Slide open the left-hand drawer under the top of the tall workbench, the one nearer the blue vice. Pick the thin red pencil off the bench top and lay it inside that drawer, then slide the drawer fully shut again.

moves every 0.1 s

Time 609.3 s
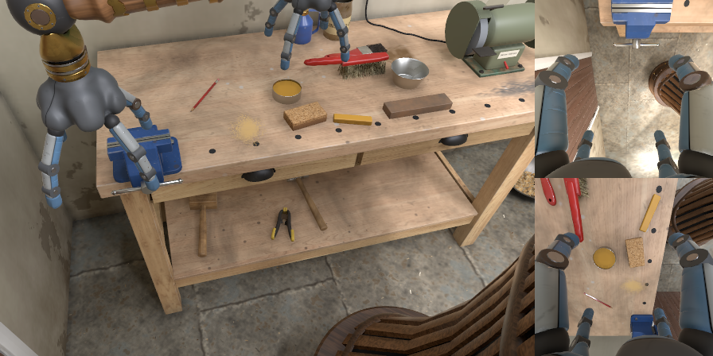C549 R522646496500600500450500413195t500390679i609500679m500609679r391500679e626581486 L427636381500600500550500587195t500610679i610500679m500390679r390500679e529552396

R501499498 L501499498t500499500i499500500m500501500r501500500
L499499499500504503500t500494500i494500500m500506500r506500500
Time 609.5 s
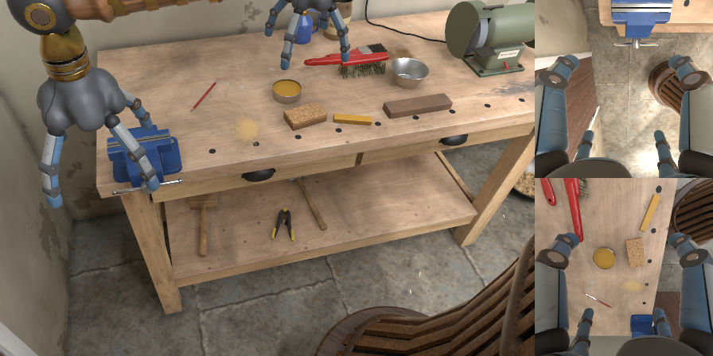C549 R522647496500600500450500413195t500390679i609500679m500609679r391500679e626581486 L427636381500600500550500586195t500609679i609500679m500391679r391500679e529552396

L496499501501511508500t500488500i488500500m500512500r512500500
L494499502500518513500t500489500i488500500m500512500r512500500
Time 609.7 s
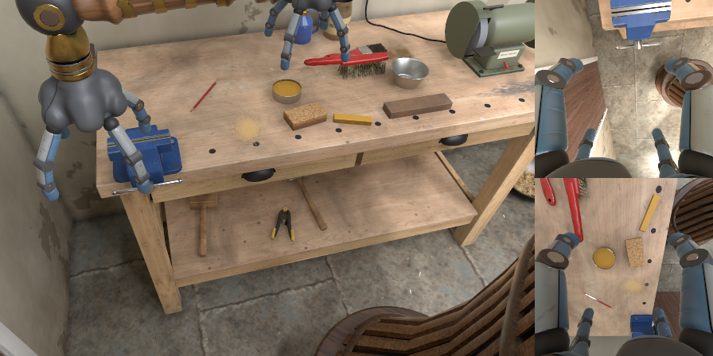C549 R522647496500600500450500413195t500390679i609500679m500609679r391500679e626581486 L425636381492600501559504580180t500600679i600500679m500400679r400500679e532554396

L493499503499522517500t500492500i489500500m500511500r511500500
L492499503498524519500t500495500i489500500m500511500r511500500
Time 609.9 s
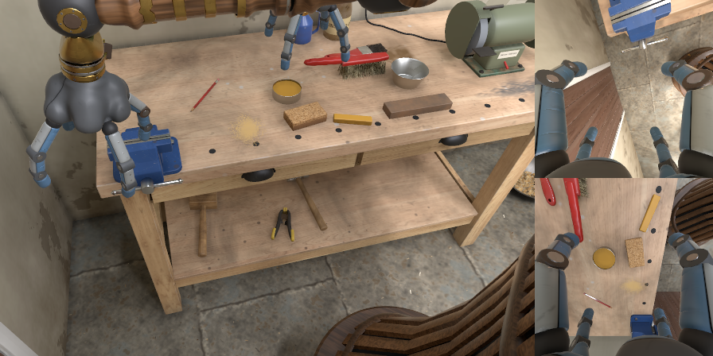C549 R522647496500600500450500413195t500390679i609500679m500609679r391500679e626581486 L423636383479598502572514568169t500595679i594500679m500406679r406500679e539559395

L491499503496525520500t500495500i489500500m500511500r511500500
L490500503494525521500t500494500i489500500m500511500r511500500e532535481
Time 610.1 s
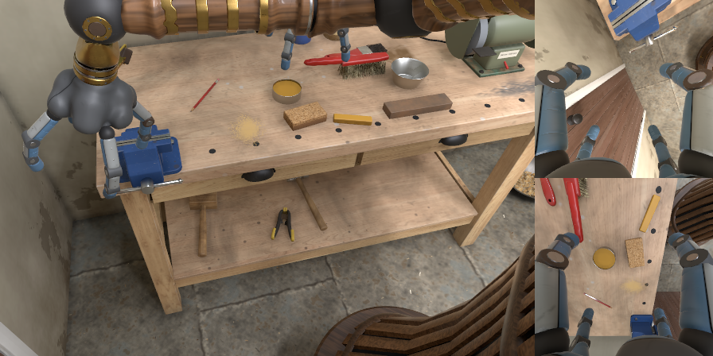C549 R522646496500600500450500413195t500390679i609500679m500609679r391500679e626581486 L420636384465594503580529552158t500592679i586500679m500414679r414500679e547567392

L490500503492524521500t500492500i489500500m500511500r511500500
L490500504491523521500t500492500i489500500m500511500r511500500
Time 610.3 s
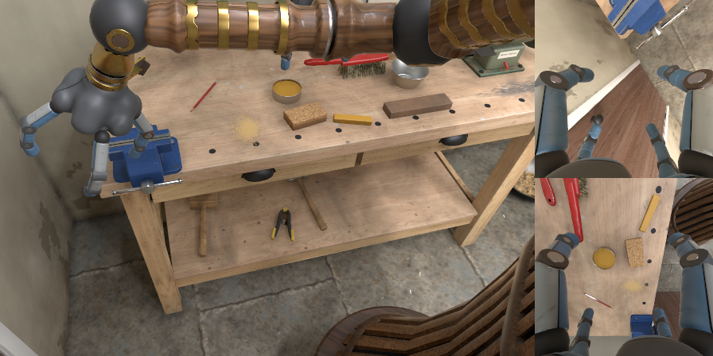C549 R522646496500600500450500413195t500390679i609500679m500609679r391500679e626581486 L417635385451587504583545534146t500587679i580500679m500421679r421500679e554575387

R500499499 L490501504489522521500t500491500i488500500m500512500r512500500
L490500503487521522500t500491500i488500500m500512500r512500500
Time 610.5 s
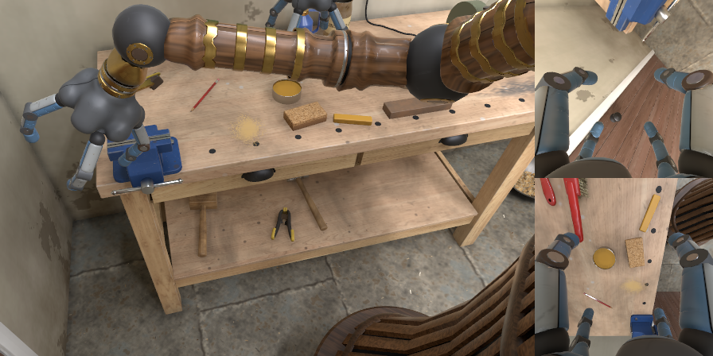C549 R522646496500600500450500413195t500390679i609500679m500609679r391500679e626581486 L414635386439579505579560515133t500581679i572500679m500428679r428500679e560584379

L491500503486520522500t500491500i488500500m500512500r512500500
L491501503486518520500t500491500i488500500m500512500r512500500
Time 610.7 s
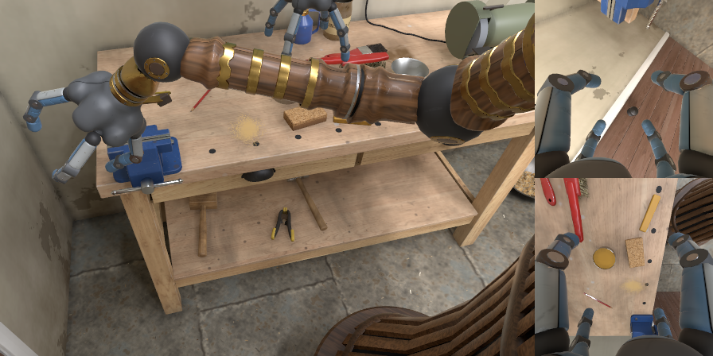C549 R522646496500600500450500413195t500390679i609500679m500609679r391500679e626581486 L412635387428569506569572496120t500575679i565500679m500435679r435500679e564594368

L492501503487515519500t500491500i488500500m500512500r512500500
L493501503488512516500t500489500i488500500m500512500r512500500e504521468
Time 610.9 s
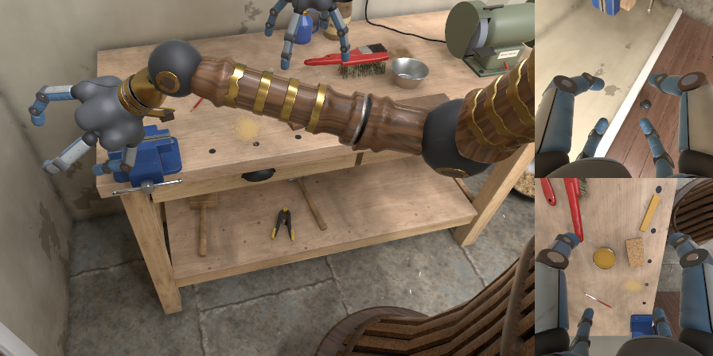C549 R522646496500600500450500413195t500390679i609500679m500609679r391500679e626581486 L410635388422562507561578484110t500571679i559500679m500441679r441500679e566601359

L495501502490509513500t500488500i487500500m500513500r513500500e501514478
L497501500494505508500t500488500i487500500m500513500r513500500
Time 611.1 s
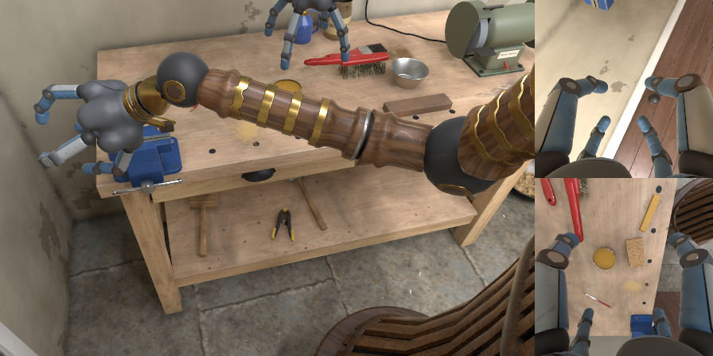C549 R522647496500600500450500413195t500390679i609500679m500609679r391500679e626581487 L408635389416554508550582472091t500561679i550500679m500450679r450500679e567604354

L499500499498502503500t500487500i487500500m500513500r513500500
Lt500487500i487500500m500513500r513500500
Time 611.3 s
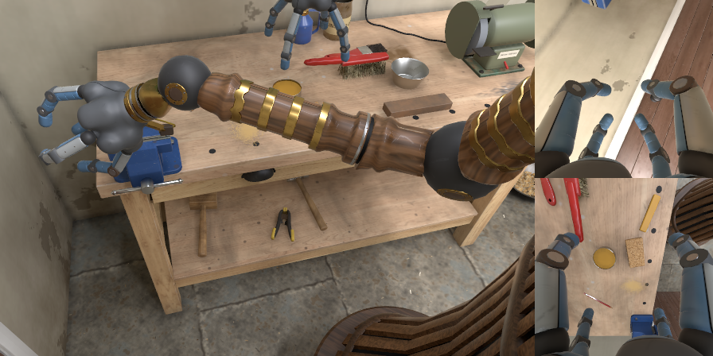C549 R522646496500600500450500413195t500390679i609500679m500609679r391500679e626581487 L408635389416553508549582471075t500552679i542500679m500458679r458500679e567605352

L501499498t500487500i494500500m500506500r506500500
Lt500487500i495500500m500505500r505500500
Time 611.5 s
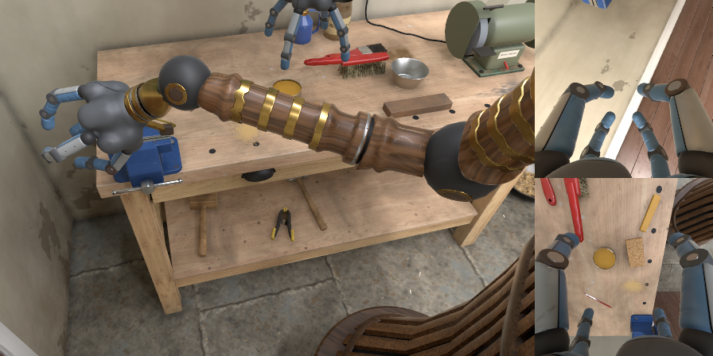C549 R522646496500600500450500413195t500390679i609500679m500609679r391500679e626581487 L408635389416553508549582471061t500544679i537500679m500463679r463500679e567605352

Lt500497499i497500499m500503499r503500499
Lt500494498i488500496m500512496r512500496
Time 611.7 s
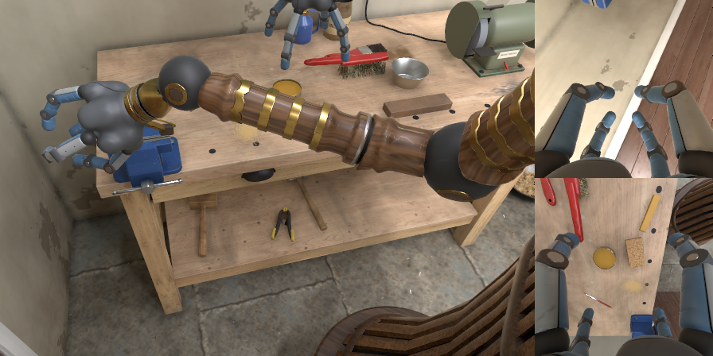C549 R522646496500600500450500413195t500390679i609500679m500609679r391500679e626581487 L408635389416553508549582471056t500541679i535500679m500465679r465500679e567605352

L501499496t500496500i499500500m500501500r501500500
hold
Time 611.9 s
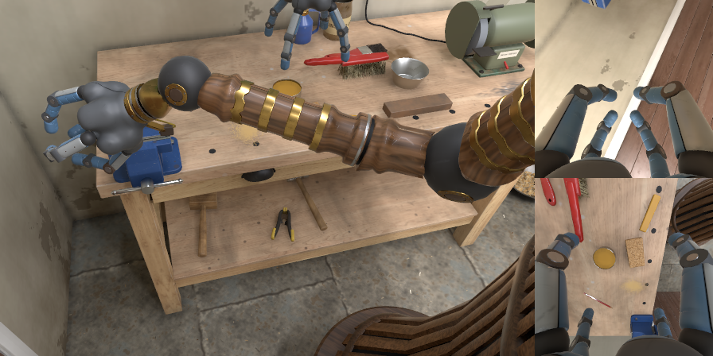C549 R522647496500600500450500413195t500390679i609500679m500609679r391500679e626581487 L408635388416553508549582471048t500537679i532500678m500468678r469500678e567605351

Lt500501500i502500501m500498501r498500501
Lt500498500i502500500m500498500r498500500
Lt500498500
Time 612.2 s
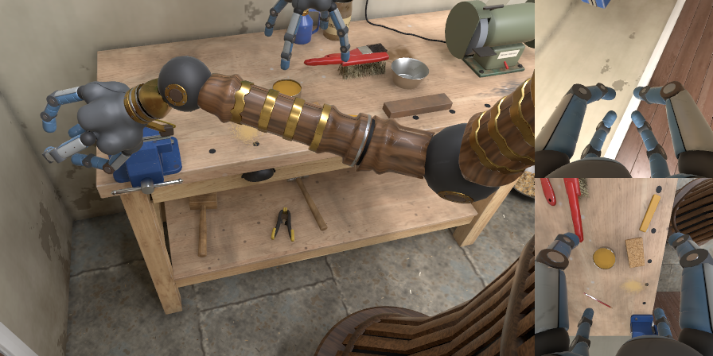C549 R522646496500600500450500413195t500390679i609500679m500609679r391500679e626581487 L408635388416553508549582471050t500536679i534500678m500466678r466500678e567605351

hold
L500499498e494504493
